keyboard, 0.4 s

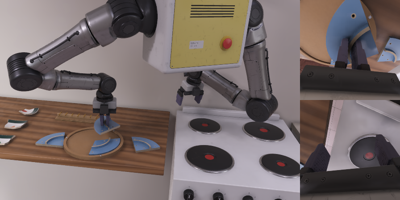R 215 564 1373, -11 98 18, 91 3 41, 94. L -162 596 1174, 0 100 0, 100 0 6, 12. Base. Camera 678, 2 38 92, 100 -5 0

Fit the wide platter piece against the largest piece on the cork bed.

L> a66 f10 s68 q29 x12
